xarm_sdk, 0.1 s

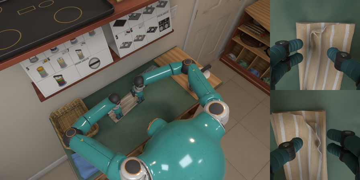R 482 -74 67, 13 2 -99, -98 -16 -14, 35, tips 0 -26 146, 12 25 146, -12 25 146. L 460 111 67, 14 2 -99, 97 17 14, 34, tips 0 26 145, 12 -25 147, -12 -25 147. Base. Camera -78 271 1148, 48 -29 -83, -55 -84 -3
right.set_servo_cartesian([481.9, -74.0, 67.1, -172.2, 0.0, -80.6])
right.set_gripper_position(233)
right.move_thumb(0.0, -26.4, 145.5)
right.move_index(11.5, 25.0, 146.3)
right.move_middle(-11.5, 25.3, 146.4)
left.set_servo_cartesian([459.7, 111.5, 67.4, 171.7, 0.4, 100.0])
left.set_gripper_position(232)
left.move_thumb(0.0, 26.4, 145.5)
left.move_index(11.5, -25.1, 146.6)
left.move_middle(-11.5, -25.2, 146.7)
base.move(0.0, 0.0, 0.0)

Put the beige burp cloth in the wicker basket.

right.set_servo_cartesian([480.1, -66.0, 54.2, -175.0, -0.1, -80.1])
right.set_gripper_position(256)
right.move_thumb(0.0, -28.4, 145.5)
right.move_index(11.5, 27.0, 146.3)
right.move_middle(-11.5, 27.3, 146.4)
left.set_servo_cartesian([457.4, 103.0, 54.0, 174.6, 0.4, 100.3])
left.set_gripper_position(255)
left.move_thumb(0.0, 28.3, 145.5)
left.move_index(11.5, -27.1, 146.6)
left.move_middle(-11.5, -27.2, 146.7)
base.move(0.1, 0.2, 0.0)
